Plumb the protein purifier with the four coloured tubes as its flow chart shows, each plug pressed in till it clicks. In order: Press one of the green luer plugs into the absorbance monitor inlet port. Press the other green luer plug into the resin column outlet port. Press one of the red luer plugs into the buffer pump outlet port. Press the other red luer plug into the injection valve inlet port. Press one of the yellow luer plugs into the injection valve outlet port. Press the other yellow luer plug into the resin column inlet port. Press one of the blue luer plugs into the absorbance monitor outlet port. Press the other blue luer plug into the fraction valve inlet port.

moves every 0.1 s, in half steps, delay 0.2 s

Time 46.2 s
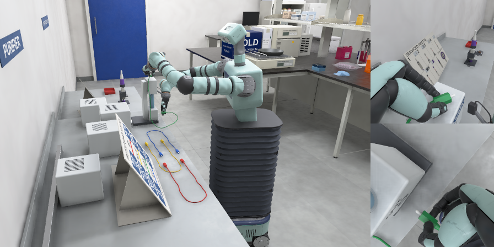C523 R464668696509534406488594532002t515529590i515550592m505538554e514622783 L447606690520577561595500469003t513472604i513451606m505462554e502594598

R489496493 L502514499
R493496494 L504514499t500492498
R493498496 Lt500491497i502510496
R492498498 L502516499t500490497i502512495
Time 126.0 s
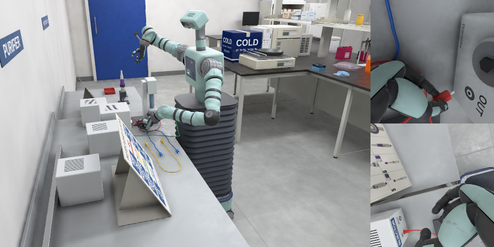C523 R414590736434548443525586544016t514519591i514560592m505536562e438565818 L429669655411503545500400506003t515471604i513450605m505463553e535640608

L492494498498514503500
L487492495499520506500
L486492492499520506500
L488494493498516503500t500493498i501508497
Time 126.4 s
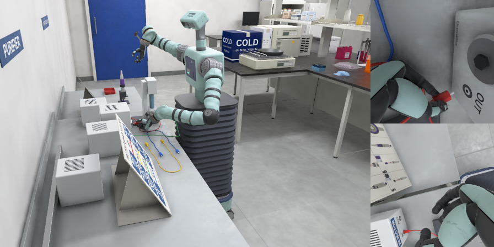C523 R414589736434548443525586544016t514519591i514560592m505536562e438565818 L427669655415501553503400507003t514471604i513450606m505463553e532636605

L487494495499512502500
L489494496499506502500m500500501
L493496496i501507498
L495498497
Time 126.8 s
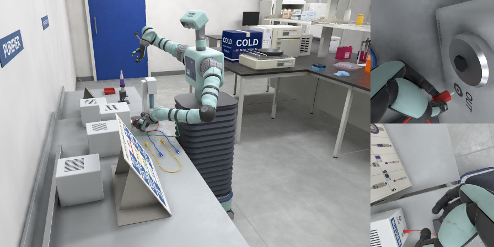C523 R414590736434548443525586544016t514519591i514560592m505536562e438565818 L424668654420500560506400507002t514471604i513450605m505463553e528632602

L494498499
hold
L500496500
hold
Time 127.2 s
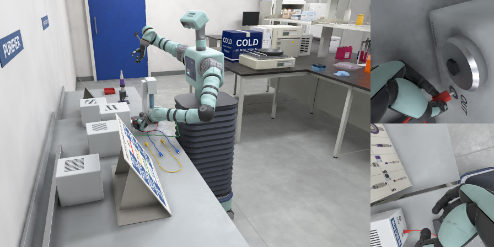C523 R414589736434548443525586544016t514519591i514560592m505536562e438565818 L423668653420500560506400507003t514471604i513450605m505463554e527632603

hold
Lt500492498i501509497
Lt500488496i502513495
L498496499t502479492i504521491
L497496498t502474488i505526487
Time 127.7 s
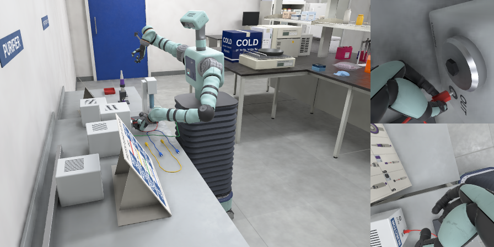C523 R414589736434548443525586544016t514519591i514560592m505536562e438565818 L423668653420500560506400507002t514471604i513450605m505463554e527632603

L494496499t503471486i506529484m500500499
L492496498t504469483i507532481
L489496496t505466481i508534478
L487494495
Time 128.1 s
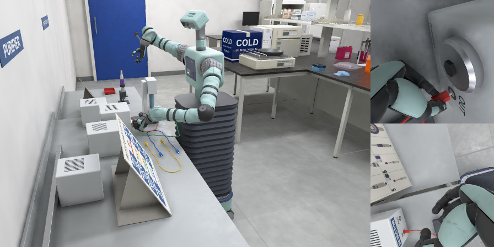C523 R414589736434548443525586544016t514519591i514560592m505536562e438565818 L422668653420500560505400507000t513470604i513451605m505463554e526631603

L484492496t506467481
L484492496
L486492497
hold
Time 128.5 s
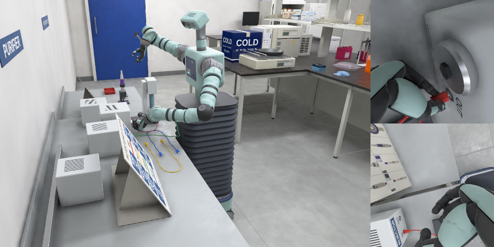C523 R414589736434548443525586544016t514519591i514560592m505536562e438565818 L421668652420500560505400507000t512469604i513450605m505463553e524631603

hold
hold
R500498500 L500496500
L507496504
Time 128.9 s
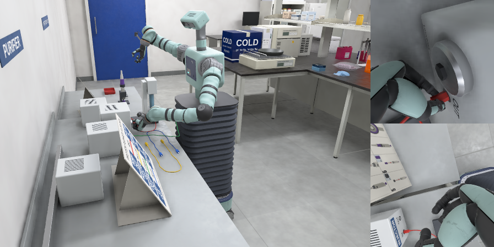C523 R414589736434548443525586544016t514519591i514560592m505536562e438565818 L421668652420500560505400507000t512469604i513450605m505463553e524631603

L505496503
Lt504469483i507532480m500499499
Lt504475487i506527485
Lt502481492i504522490
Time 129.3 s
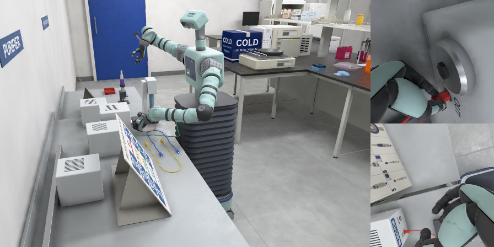C523 R413590736434548443525586544016t514519591i514560592m505536562e438565818 L421668652420500560505400507000t514469604i513451605m505462553e525631603

Lt502483493i504520491
Lt501486495i503516494
Lt500494498i501507498
Lt500499500i500499500
Lt500501500
L503498502t500501500i499499500
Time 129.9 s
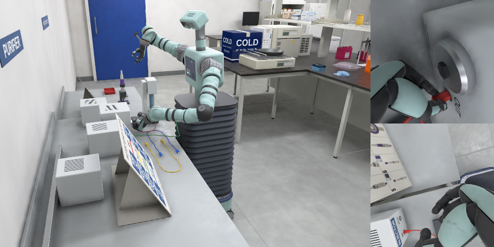C523 R414590736434548443525586544016t514519591i514560592m505536562e438565818 L421668652420500560506400507003t515471604i513448606m505462552e525631603

Lt500502499i500499499
Lt500504499i500496499m500500501
Lt499505500i500496500m500502503
L503496499m500503505
L513494489500502500500t499506501i500495501m500501504
